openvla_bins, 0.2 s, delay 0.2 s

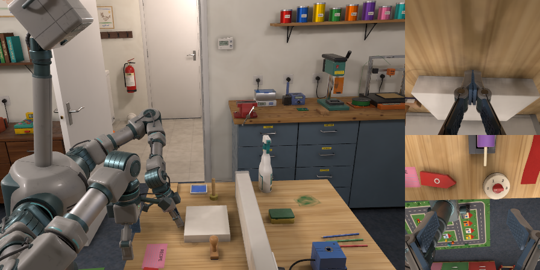R -177 278 839, 4 94 33, 2 33 -94, 96. L -90 350 1319, 40 86 32, 0 -34 94, 0. Base. Camera 796, -3 -94 -34

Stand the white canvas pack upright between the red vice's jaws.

128 128 128 128 128 128 255 142 127 128 128 128 128 0 128 128 128
